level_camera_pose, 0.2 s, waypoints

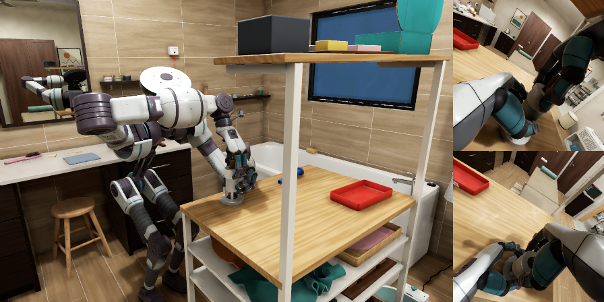R 21 387 1073, -10 98 16, 45 19 -87, 52, tips 22 21 153, 30 92 155, 6 94 155. L 18 453 1072, -57 41 -72, -78 0 62, 44, tips 23 -21 153, 30 -85 155, 6 -87 154. Camera 519, -1 28 96, 100 2 0
R505597518490598516545519413052t500500500i500500500m500500500 L505613518443541428422500562044t500500500i500500500m500500500

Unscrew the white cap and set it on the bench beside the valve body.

R505596519484598511578519441038t501526495i499483497m500490497 L505613518443540428422500562029t501472494i499519495m500507498
